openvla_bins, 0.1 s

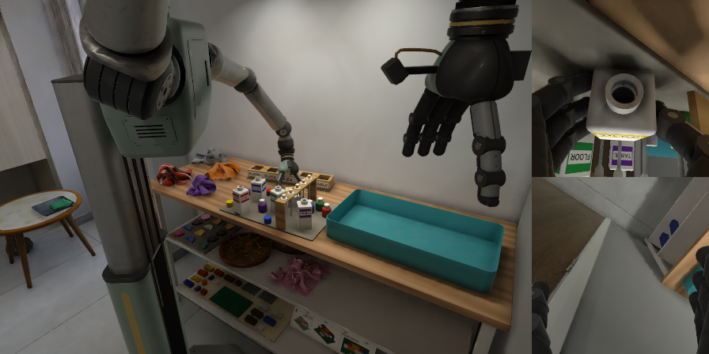R 234 -16 398, 5 91 41, 0 -41 91, 126, tips 0 -75 145, 23 74 147, 0 74 147, -23 74 147. L 110 69 1379, 8 95 -30, 100 -7 5, 46, tips 0 33 145, 23 -31 147, 0 -31 147, -23 -30 147. Base. Camera 670, -5 -91 -41

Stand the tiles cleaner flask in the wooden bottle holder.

128 128 128 128 128 128 255 128 128 128 128 128 128 128 128 128 128 128 128 128 127 128 128 128 128 61 128 128 128 128 128 128 128 128 128 128 128 128 128 128 128
